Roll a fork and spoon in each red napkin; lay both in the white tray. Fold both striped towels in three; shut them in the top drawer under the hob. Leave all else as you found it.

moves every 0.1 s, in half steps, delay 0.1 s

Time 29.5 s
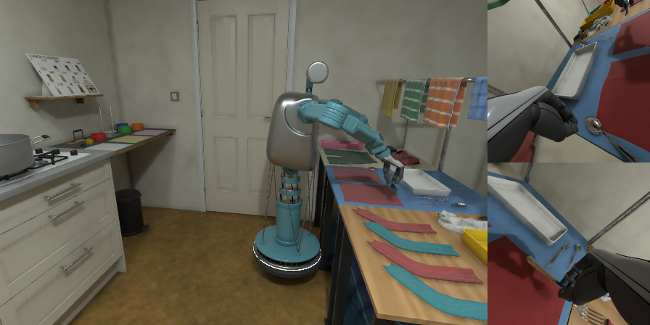C517 R675614544500600500598500482002t514536625i520553626m504553626e592535518 L709612668500600500430500571000t515459624i521449625m504450625e670545753

R500498500
hold
hold
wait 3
Re494512499 Le500500498
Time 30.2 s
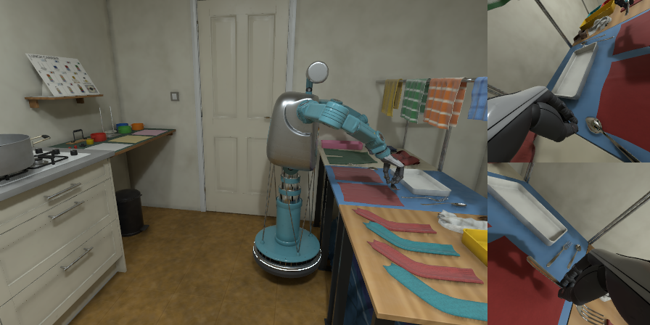C517 R675614544500600500598500482002t514536625i520553626m504553626e592535518 L709612668500600500430500571000t515459624i521449625m504450625e670545753

hold
Re490518500
hold
hold
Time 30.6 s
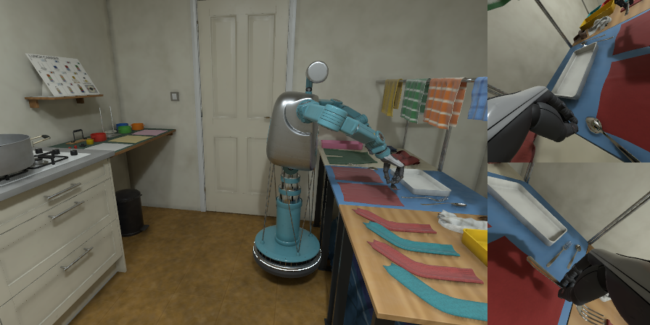C517 R675614544500600500598500482002t514536625i520553626m504553626e591537518 L709612668500600500430500571000t515459624i521449625m504450625e670545752

hold
hold
hold
R500500498
R497498492500502500500
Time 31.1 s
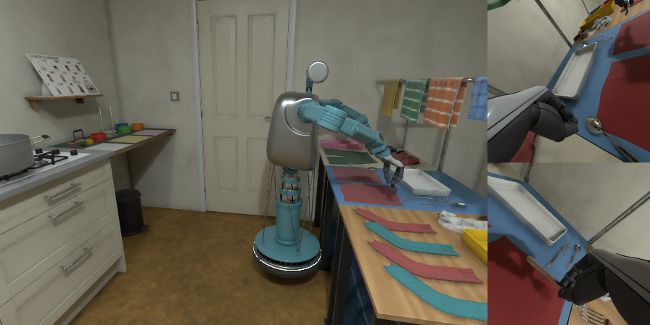C517 R675614544500600500598500482002t514536625i520553626m504553626e590538518 L709612668500600500430500571000t515459624i521449625m504450625e670545753

R491496485500504500500
R485494476500506500500
R480494469500508500500
R475494462500510500500
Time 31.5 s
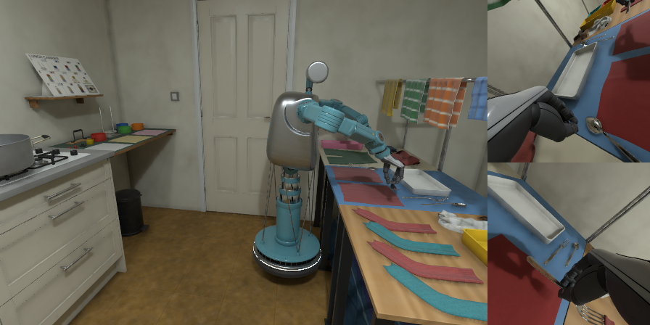C517 R673613541500600500598500479002t514536625i520553626m504553626e587539518 L709612668500600500430500571000t515459624i521449625m504450625e670545753

R470494461500512500500
R466494461500512500500
R463498464500514500500e449526507
R462502468500514500500e445542510 Le498502502
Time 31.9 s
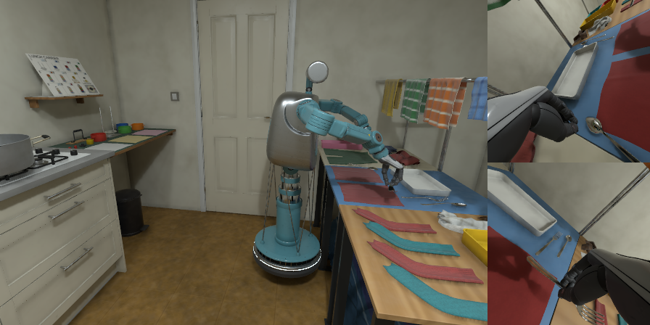C517 R667612533500600500596500471002t514536625i520553626m504553626e577542518 L709612668500600500430500571000t515459624i521449625m504450625e670545753

R461508479498514500500e446558516
R464512494500512500500e449578524
R469522518500512500500e461592530
R485526550e487582527
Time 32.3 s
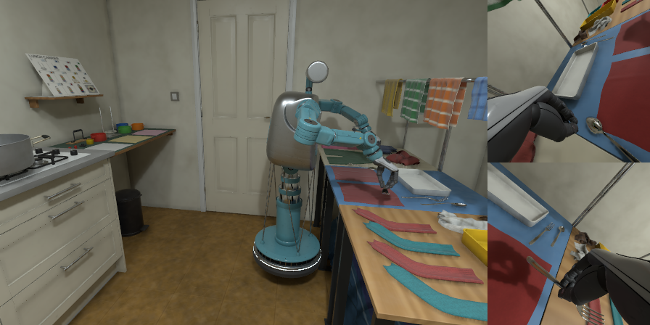C517 R659614528500600500592500462002t514536625i520553626m504553626e566554522 L709611668500600500430500571000t515459624i521449625m504450625e670545753

R505520568500500500500e513562518
R517510570500494500500e528548511
R523504567500492500500e537546512
R525500567500490500500e541546513
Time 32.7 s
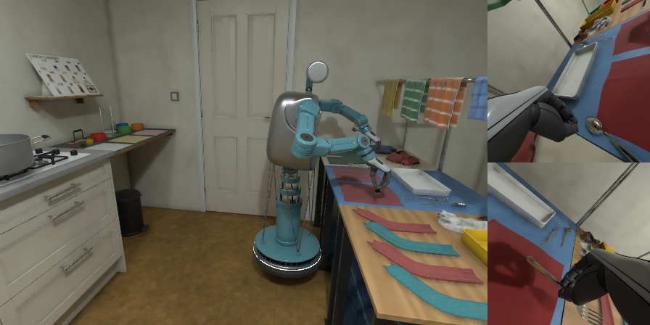C517 R659618540500600500592500461002t514536625i520553626m504553626e567568526 L709612668500600500430500571000t515459624i521449625m504450625e670545753

R526494566500488500500e543544514
R526490564500486500500
R528486562502486500500
R525484558502486500500
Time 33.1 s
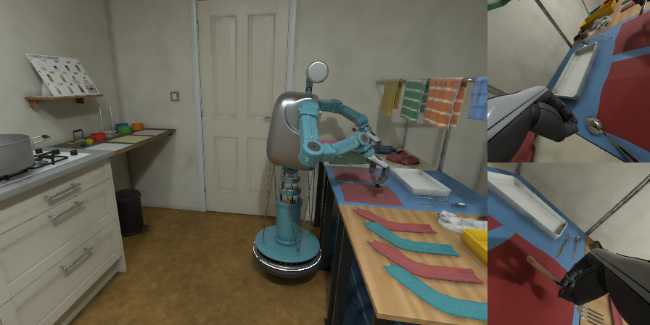C517 R664617554500600500595500468002t514536625i520553626m504553626e576578529 L709611668500600500430500571000t515459624i521449625m504450625e670545753

R524484554500488500500
R521484549500488500500
R518484541502490500500
R512486532502492500500e530506507
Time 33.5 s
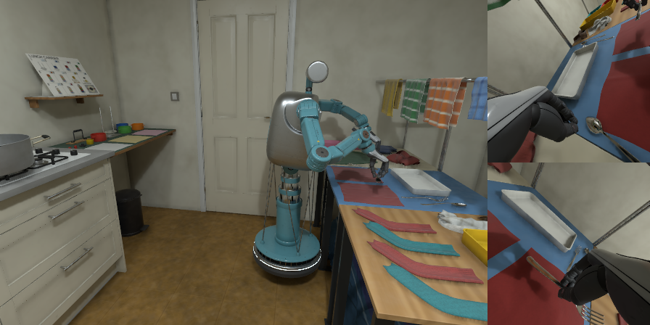C517 R669614566500600500597500477002t514536625i520553626m504553626e586584533 L709612668500600500430500571000t515459624i521449625m504450625e670545753

R508490523500494500500e523502502
R505494513500496500500
hold
hold
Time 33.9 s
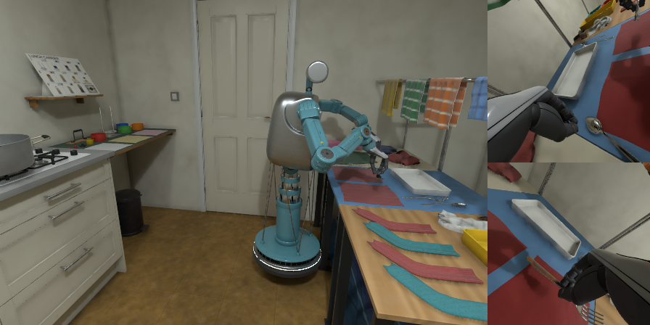C517 R671612571500600500598500482002t514536625i520553626m504553626e591585534 L709612668500600500430500571000t515459624i521449625m504450625e670545753

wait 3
R500500498
hold
R500500498
hold
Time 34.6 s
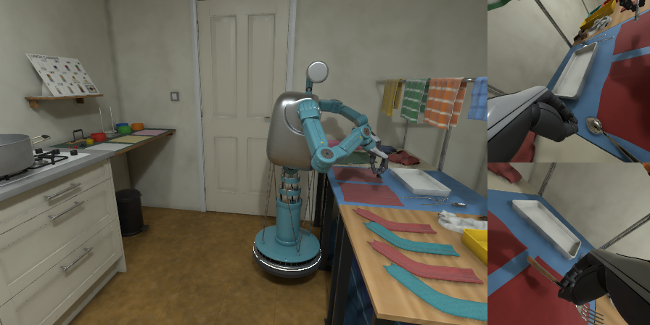C517 R671612571500600500598500482002t514536625i520553626m504553626e591585534 L709612668500600500430500571000t515459624i521449625m504450625e670545753

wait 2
R501500508 L498500500500504500500t501499500i500501500m500499500
R503500516 L498500500500508500500t500505500i501495500m500493500
R505502526 L498500502500514500500t500510501i501489501m500487501
R506504533498500500500 L498500500500518500500t500512500i500488500m500486500
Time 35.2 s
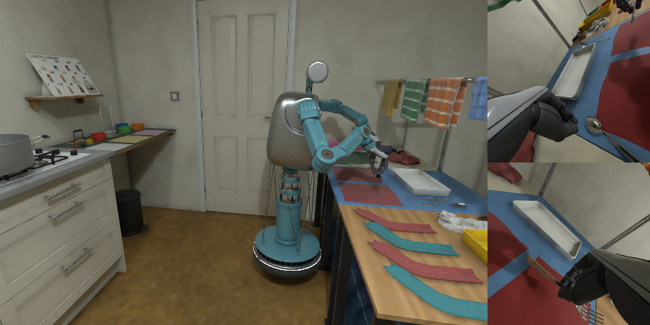C517 R672612573500600500598500482002t514536625i520553626m504553626e592586535 L709612668500600500432500573000t515460624i521448625m504449625e670545753

R508506541 L496502501500522500500i500490500
R506506544 L496502501500524500500t500505500m500495500
R506506544 L496502501500524500500e500486502
R506506546 L494504501500524500500
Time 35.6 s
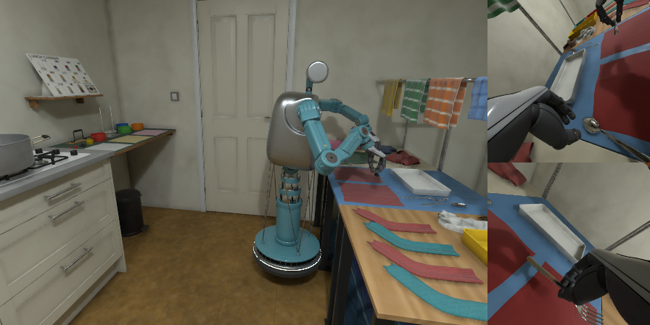C517 R673613581500600500598500482002t514536625i520553626m504553626e597591540 L708612668500600500444500583021t515471624i521436625m504435625e669544753

R508508545 L494504499500524500500
R508508545 L494506501500524500500
R508508543 L494506501500526500500
R508510543 L494506501500526500500
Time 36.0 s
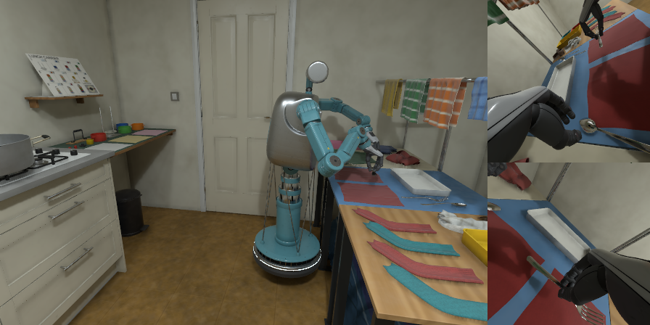C517 R675614590500600499598500482002t514536625i520553626m504553626e603596547 L707613668500600500459500591022t515472624i521435625m504435625e670543753

R508510543 L494506499500524500500
R506510546 L494508499500524500500
R506510546 L494510501500526500500
R508510543 L492510501500526500500
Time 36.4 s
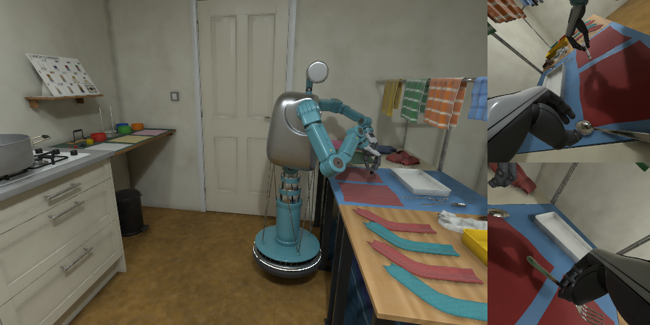C517 R676616600500600500598500482002t514536625i520553626m504553626e608599554 L706614668500600500476500597022t515472624i521435625m504435625e670544752

R508510543 L492508501500524500500
R508510543 L492508501500524500500
R506512544t501516494m500493496 L494508499500524500500
R506512544 L494512499500524500500
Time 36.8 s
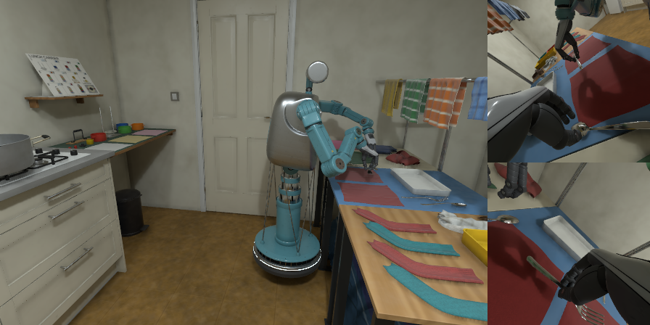C517 R678619609500600500598500482002t514536625i520553626m504553626e613602562 L704616669500600500494500600022t515472624i521435625m504435625e670547751

R508512543e518504531 L492512499500526500500
R508512543e518502529 L492510501500526500500
R508514543 L494510501500524500500
R506516544 L492512499500524500500
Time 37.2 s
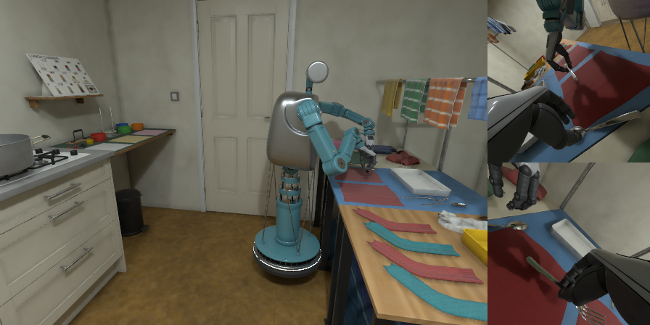C517 R679621618500600499598500482002t514536625i520553626m504553625e616603569 L703618669500600500513500599022t515472624i521435625m504435625e671550749

R506516544 L492512499500524500500
R508516541 L492514499502524500500e507504484
R508516541 L492518499502524500500e507508482
R508516541 L492518499500524500500e507510482
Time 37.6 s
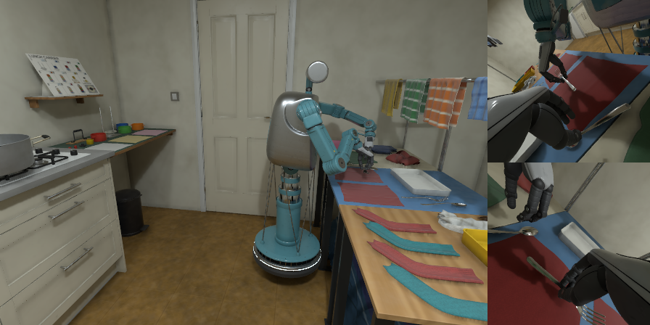C517 R681625627500600499598500482002t514536625i520553626m504553625e618605576 L701621669500600500531500595022t515472624i521435625m504435625e672553746

R507514539 L491520498500522500500
R507514535 L494518499500520500500
R505512526 L494514499500516500500
R503508518 L494510499500512500500
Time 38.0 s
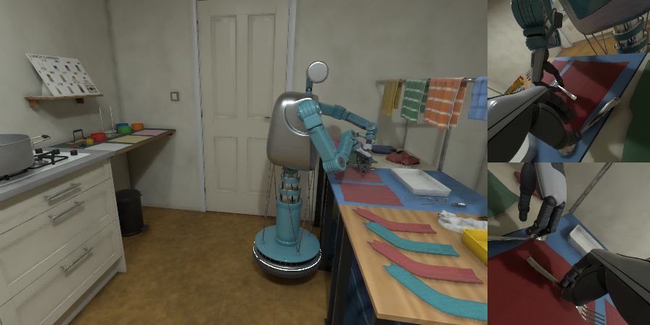C517 R682628636500600499598500482002t514536625i520553626m504553625e620605583 L700625668500600500546500589022t515472624i521435625m504435625e674555742

R500504510 L498506500
hold
hold
hold
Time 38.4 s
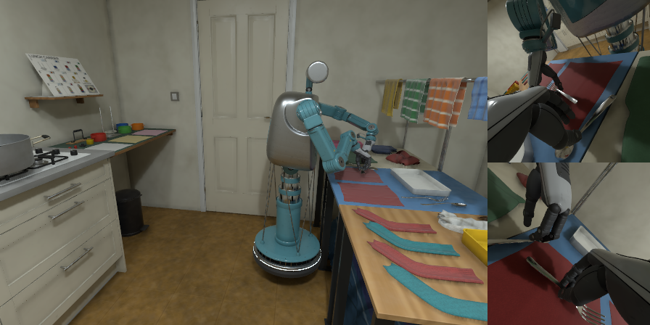C517 R683629638500600500598500482002t514536625i520553626m504553625e620605585 L699626668500600500550500586022t515472624i521435625m504435625e674556741

hold
hold
L498500500
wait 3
R500506500
R502514500500502500500
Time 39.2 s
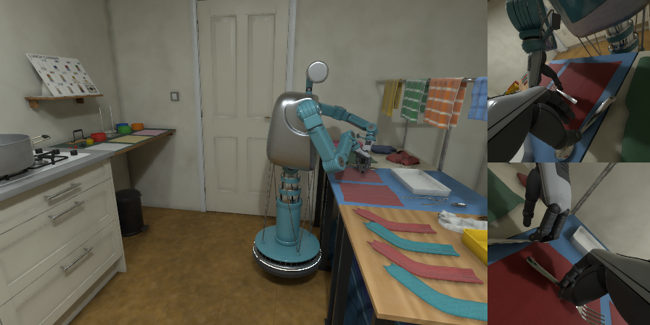C517 R683629638500600500598500482002t514536625i520553626m504553625e620605585 L699626668500600500550500586022t515472624i521435625m504435625e674556741

R502518500
R500518500
R500518500500502500500
R500516500
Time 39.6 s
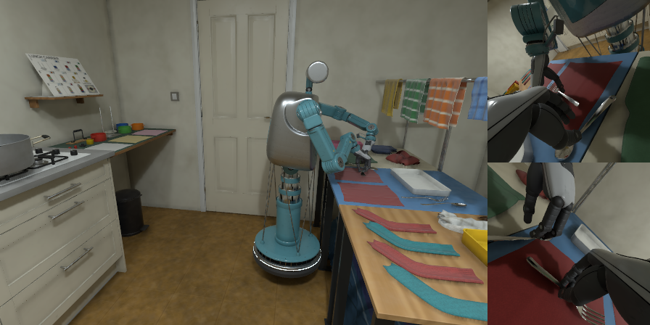C517 R683632638500600500598500481002t514536625i520553626m504553625e619606585 L699626668500600500550500586022t515472624i521435625m504435625e674556741

R500510500
hold
Rt503519494m500494498
hold
hold
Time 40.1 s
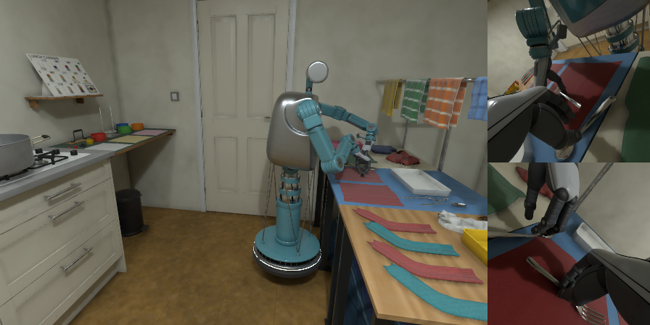C517 R683635638500600500598500480002t514536625i520553626m504553625e618606585 L699626668500600500550500586022t515472624i521435625m504435625e674556741

Rt502516494i500491496m501496497
R500500500t501507497i501499498m501502498
Rt501498499i501507499m500509500
Rt500494500i500510500m500509500
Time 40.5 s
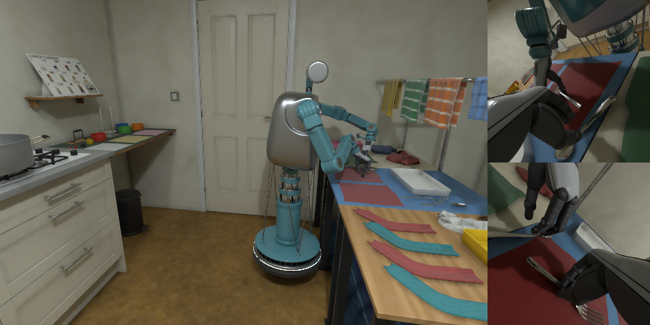C517 R683635638500600500598500480003t515536625i521554626m504554625e618606585 L699626668500600500550500586022t515472624i521435625m504435625e674556741

Rt500493500i500509500m500509500
Ri500505500m500504500
Rt500498500i500501500m500501500
hold
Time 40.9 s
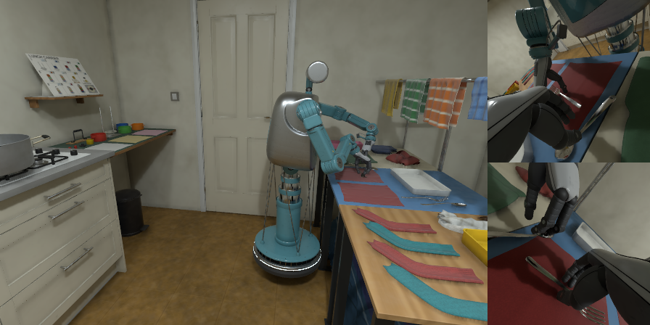C517 R683635638500600500598500480019t515531624i521564625m504564625e618606585 L699626668500600500550500586022t515472624i521435625m504435625e674556741

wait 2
R498498500
hold
R500500500
hold
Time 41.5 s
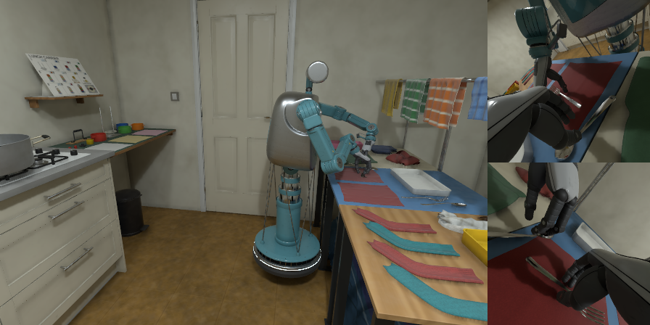C517 R683635638500600500598500480019t515530624i521564625m504563625e618606585 L699626668500600500550500586022t515472624i521435625m504435625e674556741

hold
R500488500 L498500500t500499500
R500476500 L496500501500500502500t501495499i500502499m500501499
R499462496e516490499 L492500501503500504500t500498500i500501500m500501500
R499454492e519488494 L491500504503500506500t500497500i500501500
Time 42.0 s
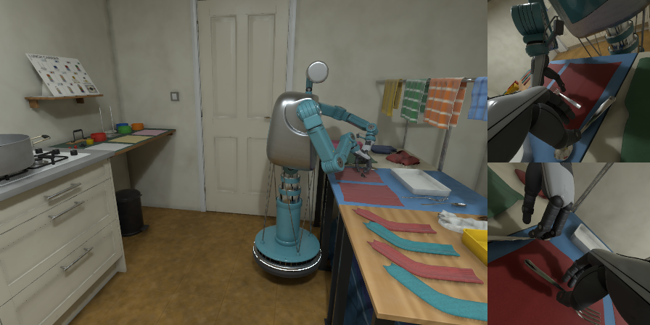C517 R683631638500600500598500480019t515530624i521564625m504563625e619606585 L698626668499600500550500586019t515470624i521436625m504435625e674556741

R500452476500496500500 L491502504503500506500t500494499i500503500m500502500
R500458457500492500500 L491504504503500506500t500501500i500500501m501500500
R502468443498492500500 L490504502503500506500i500499500m501500500
R502476436498494500500 L490504502503500506500t500504501m500499500
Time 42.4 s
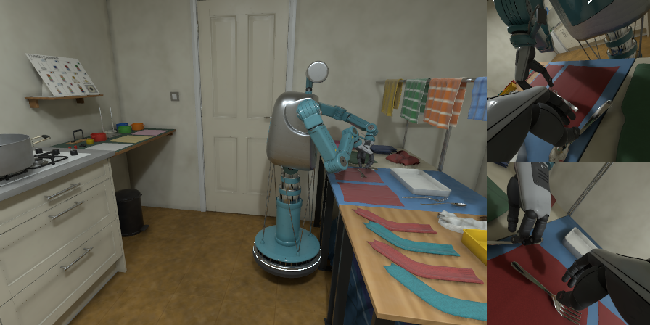C517 R683622631500600500599500484019t515530624i521564625m504563625e622604581 L696627669495600503550500586016t515467624i521437625m504436625e674556741

R502484436500494500500 L492504503503500506500i500499500
R504488434500494500500 L492506503503500506500
R504492434500492500500 L494506501505500507500
R506494434500492502500 L494508501
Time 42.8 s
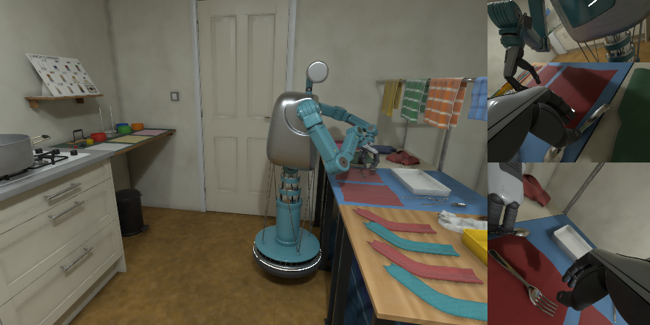C517 R683618618500600499599500488019t515530624i521564625m504563625e619602570 L694628670491599505550500586020t515471624i521435625m504436625e674557741

R508498433500494502500e481482442 L496510503503500504500
R510500433500494500500 L496512503501500504500
R512500433500492498500 L496514503
R512500435500492500500 L496516501
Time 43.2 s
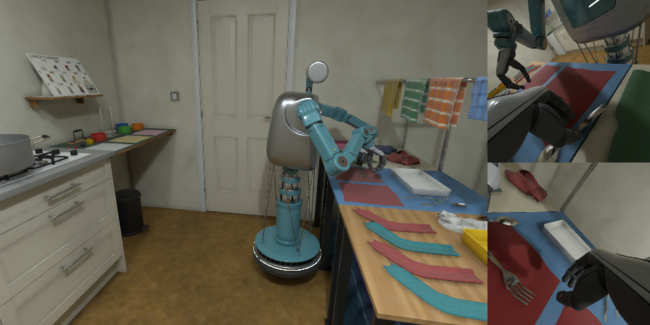C517 R685618603500600500600500494019t515530624i521564625m504563625e615599558 L693630670488599507550500586020t515471624i521435625m504435625e674558739

R511498439500494500500 L498518500
R513500447500496500500 L500516500
R510500457500496500500 L500512500
R507500470 L500508500
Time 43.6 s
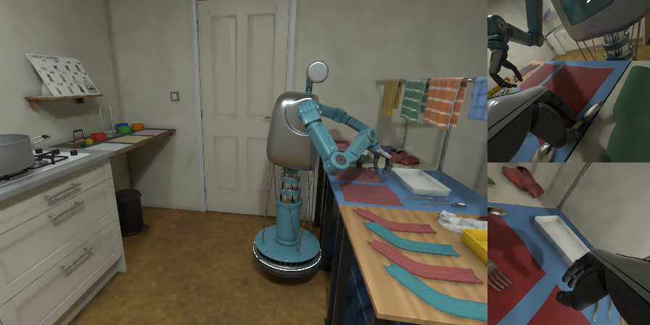C517 R688618591500600500600500498019t515530624i521564625m504563625e610595549 L693634671488599507550500586020t515471624i521435625m504435625e674560739

R503500485
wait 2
L500502500
R500500500
Lm500500501
hold
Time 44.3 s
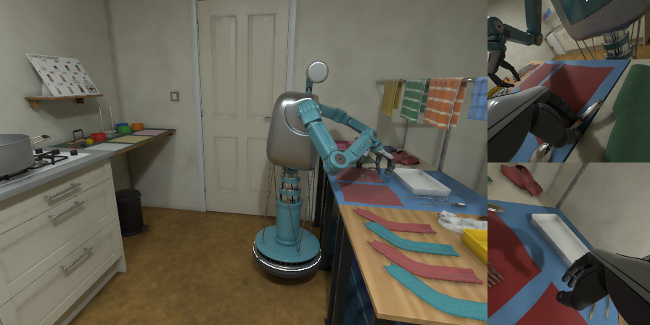C517 R688618588500600500600500499019t515530624i521564625m504563625e609593547 L692634670488599507550500586020t515471624i521435625m504436625e674561738

hold
L500504502t500495500i500505500m500504500
Lm500505500
Lt500495500i500506500
L500502502502500500500t500495500i500506500m500504501
Lt500495500i500506500m500504501
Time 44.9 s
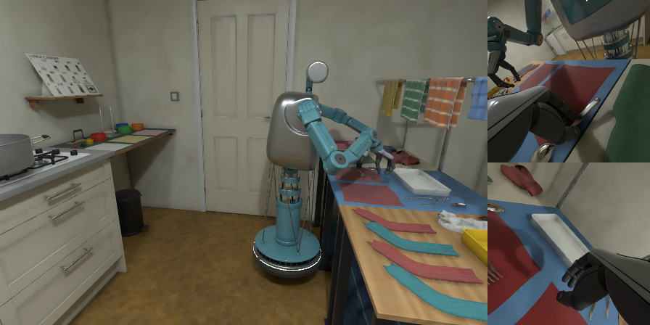C517 R688618588500600500600500499019t515530624i521564625m504563625e609593547 L693634671488599507550500586010t515466625i521441626m504441625e674561738

Lt500495500i500506500m500504501
Lt500500499i500501499m500505500
Lt500495498i500505498m500501499
Lt501486496i499510497m500504498
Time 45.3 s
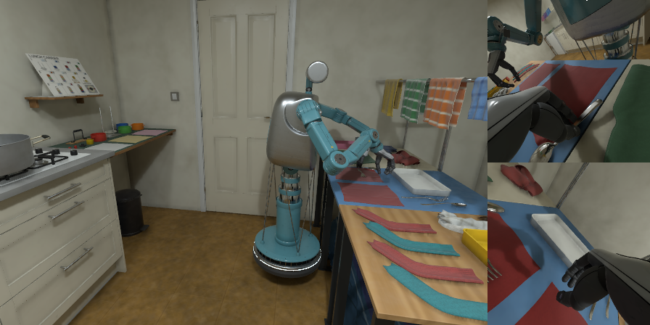C517 R688618588500600500600500499019t515530624i521564625m504563625e609593547 L693634671488599507550500586006t515466625i521444626m504445626e674561738

Lt502479493i499514495m500505497
Lt502478492i498515494m500506497
hold
L500502500
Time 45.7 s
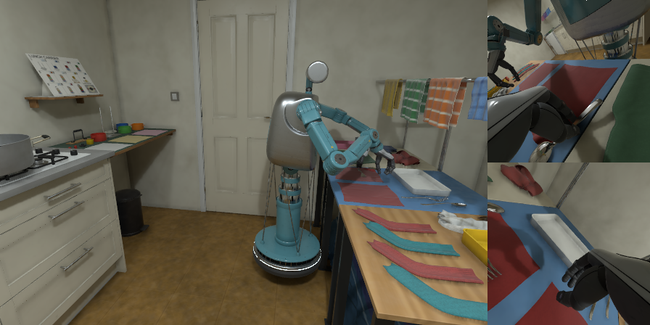C517 R688618588500600500600500499019t515530624i521564625m504563625e609593547 L693634671488599507550500586003t515463625i521445626m504445625e674561738

hold
hold
L500498500
L500494500
L500488498
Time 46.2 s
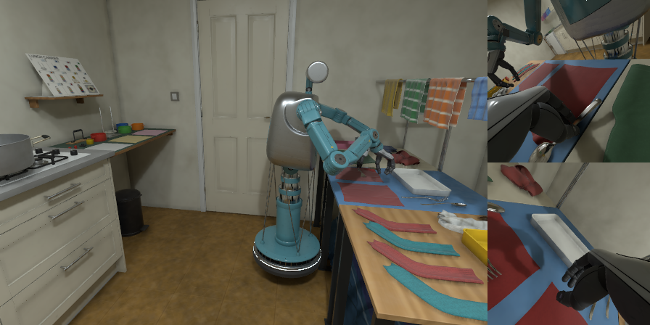C517 R688618588500600500600500499019t515530624i521564625m504563625e609593547 L692634671488599507550500586003t515463625i520445626m504446624e674561738

L498482498e503484504
L498480498
L498482498
L500486498t503486495i500510496m500502500
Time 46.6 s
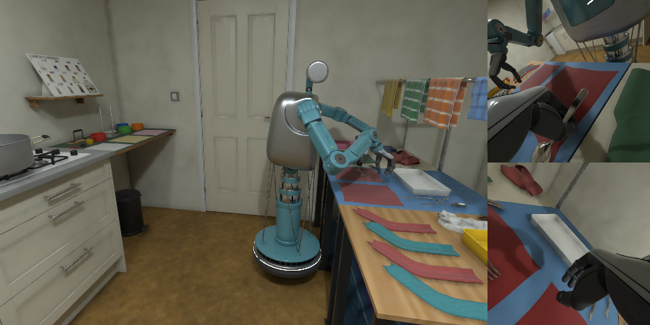C517 R688618588500600500600500499019t515530624i521564625m504563625e609593547 L692631670488599507550500586000t514457623i520449624m504449623e674558739

L500490498
L500494500
Li500511495
Lt502491497i500508497m501501500
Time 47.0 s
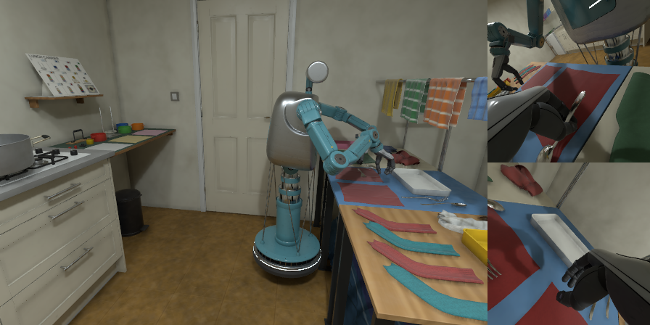C517 R688618588500600500600500499019t515530624i521564625m504563625e609593547 L692629670488599507550500586000t515456623i520448625m504449624e674557740

Lt501496498i500505498m500499500
hold
L500504500498500498500t501495498
L498508502495502493500
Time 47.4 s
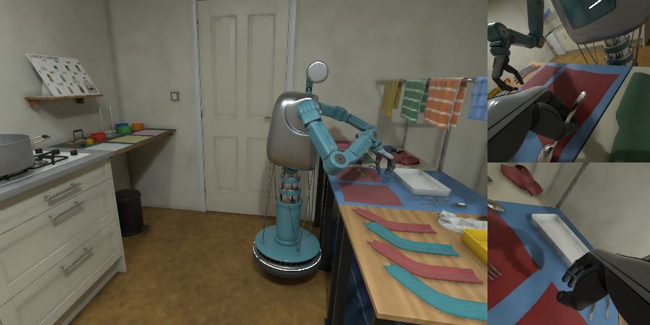C517 R688618588500600500600500499019t515530624i521564625m504563625e609593547 L692629670488599507550500586000t515458623i521448625m504449624e674557740

L499512506494504491500i500505498
L501512506494504489500t501494498
L501512504494502489500t501493498i500506498
L501512504494502489500m500501500
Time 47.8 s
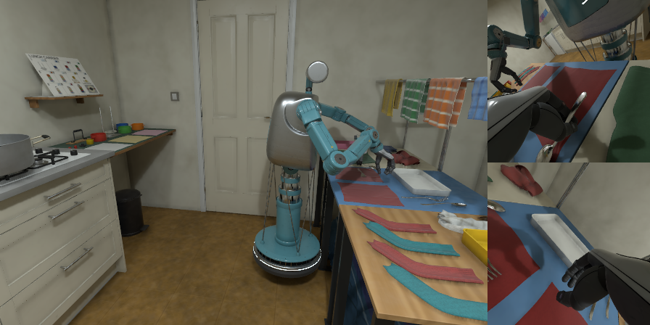C517 R688618588500600500600500499019t515530624i521564625m504563625e609593547 L692631671494600504552500585000t515458623i521448625m504448624e673558742

L501510504494502491500
Lt501492498
hold
L500500500i499507498
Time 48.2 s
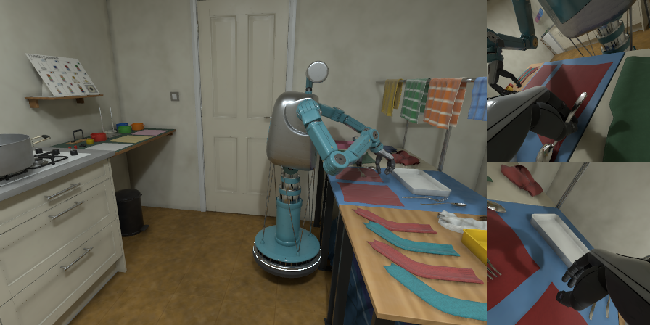C517 R688618588500600500600500499019t515530624i521564625m504563625e609593547 L693633672500600500553500585000t515457623i521448625m504449624e672559745

Lm501501500
Lt501494498i499506498
L500496500t500498499i500502499m500501500
L500492500t500501500i500499500m499499500
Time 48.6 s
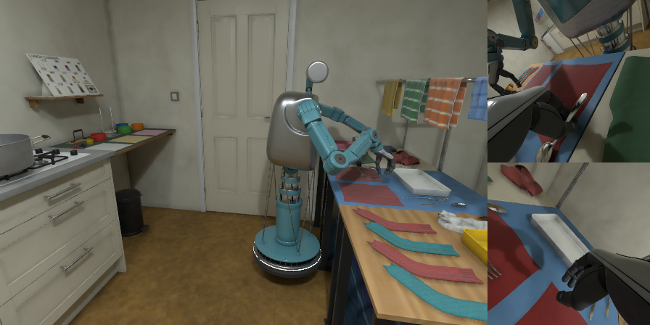C517 R688618588500600500600500499019t515530624i521564625m504563625e609593547 L693633672500600500553500585000t515457624i521448626m504449624e672559745

L500486500t500501500i500498500m499498500
L500484502t500502500i500498500m500497500
L500482502t500502500i500497500m500497500
L500482502t500506500i500494500m500494500
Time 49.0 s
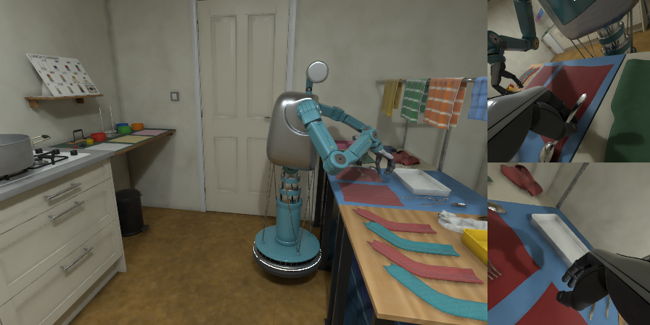C517 R688618588500600500600500499019t515530624i521564625m504563625e609593547 L693630672500600500553500585000t514459624i521446626m504447624e672558745

L500484502t501512500i500489499m500489500
L500488502t501512501i500489500m500488501
Lt501509500m500491501
Lt500505500
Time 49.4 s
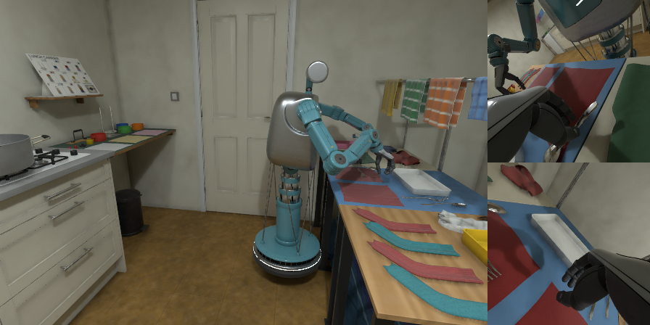C517 R688618588500600500600500499019t515530624i521564625m504563625e609593547 L693627672500600500553500585016t515469624i521437625m504437624e671556746

Li500498500
hold
hold
hold
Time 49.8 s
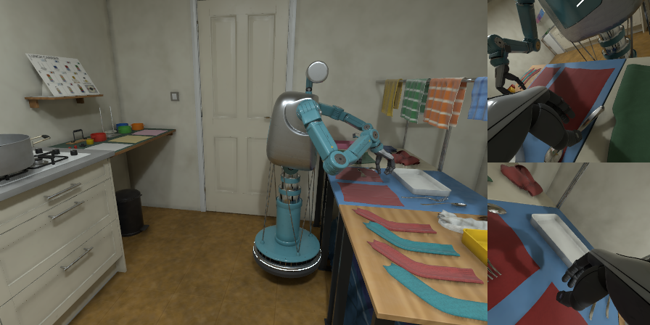C517 R688618588500600500600500499019t515530624i521564625m504563625e609593547 L693627672500600500553500585025t515473624i521433625m504433625e671556747

hold
Lt500502501i500498501m500501500
Lt500509502i499489502m501509494
Lt500523502i497475502m501519478
Lt500532499i495471499m502521462
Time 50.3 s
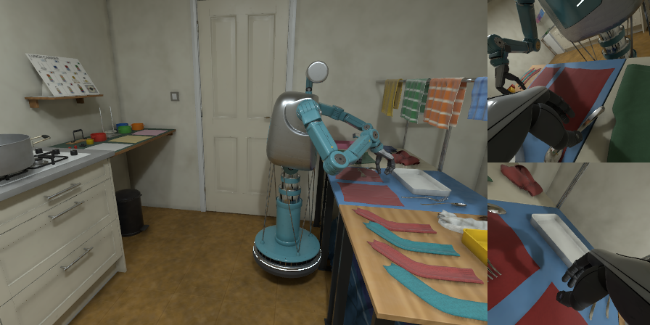C517 R688618588500600500600500499019t515530624i521564625m504563625e609593547 L693627672500600500553500585029t515476625i521429626m504435624e671556747

Lt500530497i495473496m502512460
Lm502505471
Lm500502488
Lm500501494
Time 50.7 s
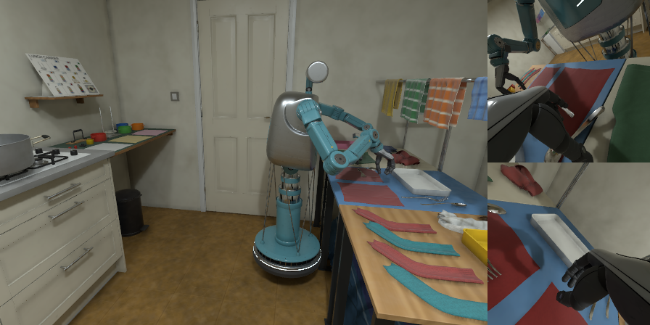C517 R688618588500600500600500499019t515530624i521564625m504563625e609593547 L693627672500600500553500585068t515509624i516396625m506455580e671556747

hold
L498500500t500491501i499505501m500500498
L496500503t500489501i499511501
L493498505t500487501i500511501
